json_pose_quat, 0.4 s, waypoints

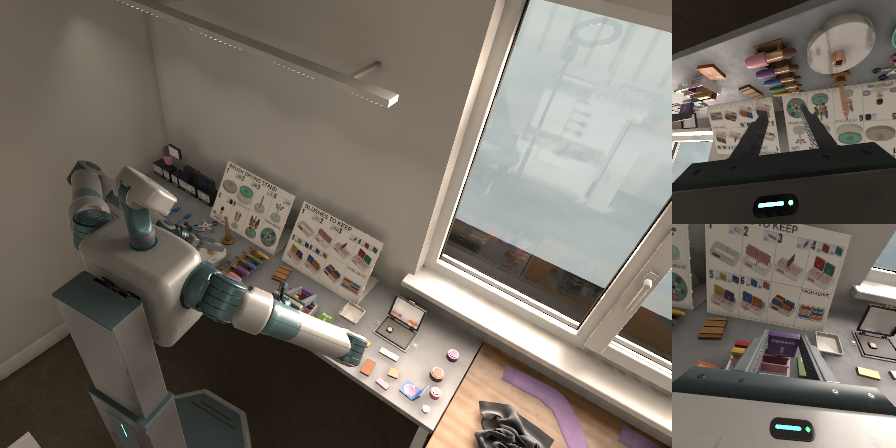R 543 -242 132, 89 -9 -46, -9 -100 2, 57. L 529 189 184, 68 -35 -64, 35 93 -14, 60. Base. Camera -531 -797 1560, 69 30 -65, 47 -88 9
{"right": {"position": [0.543, -0.242, 0.132], "rotation": [0.030, 0.853, -0.033, 0.520], "gripper": 0.057}, "left": {"position": [0.529, 0.189, 0.184], "rotation": [0.399, 0.137, 0.896, -0.137], "gripper": 0.060}, "base": [0.000, 0.000, 0.000]}

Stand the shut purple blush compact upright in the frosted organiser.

{"right": {"position": [0.543, -0.232, 0.128], "rotation": [0.027, 0.829, -0.036, 0.557], "gripper": 0.047}}
